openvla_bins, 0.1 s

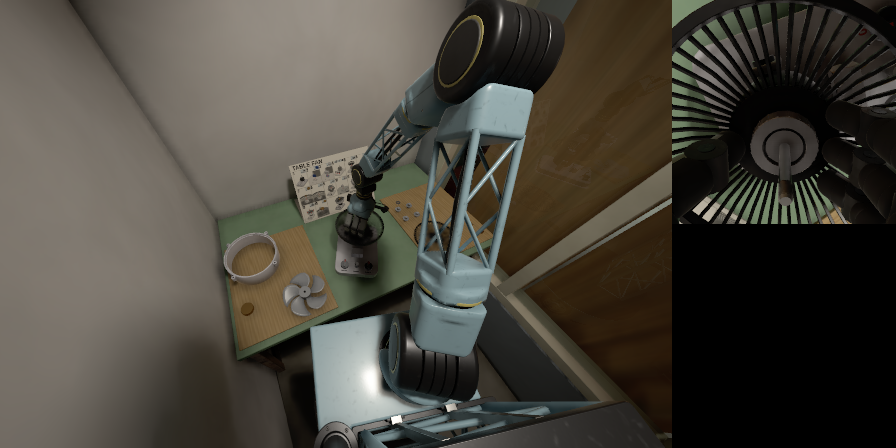R 102 2 976, -1 63 78, -45 69 -56, 59, tips 0 -42 176, 30 39 178, 0 40 178, -30 39 178. Base. Camera 1700, 0 -62 -78

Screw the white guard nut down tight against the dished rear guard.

128 128 128 128 128 128 74 128 131 128 128 126 128 128 125 128 128 125 128 128 128 128
